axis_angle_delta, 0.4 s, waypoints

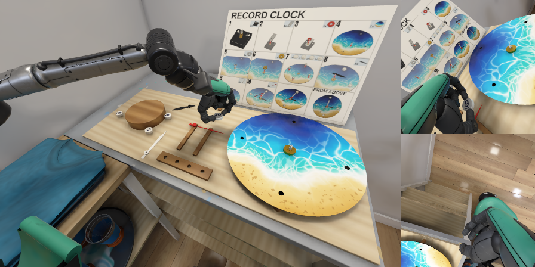R 338 -346 117, 40 82 -40, -17 -37 -92, 14, tips 15 32 125, 21 62 126, 4 62 126, -12 61 122, -28 64 109. L 512 145 80, -1 0 -100, -81 59 0, 10, tips 17 -29 107, 18 -64 108, 7 -45 64, -10 -42 57, -22 -41 52. Base. Head 23 32. Camera 191 35 368, 62 33 -71, 38 -92 -10

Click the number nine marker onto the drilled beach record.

right position: 0.0 0.0 0.0; gripper: 1.5; thumb: 0.0 0.0 0.0; index: 0.0 0.1 0.0; middle: 0.0 0.0 0.0; ring: 0.0 0.0 0.0; little: 0.0 0.0 0.0
left position: -0.8 -5.4 -1.4; rotation: 0.00 0.00 1.00 36.9; gripper: 0.0; thumb: 0.0 -0.3 -0.2; index: 0.1 0.4 -0.2; middle: 0.0 0.0 0.0; ring: 0.0 0.0 0.0; little: 0.1 0.1 0.0
base: 0.0 0.0 0.0
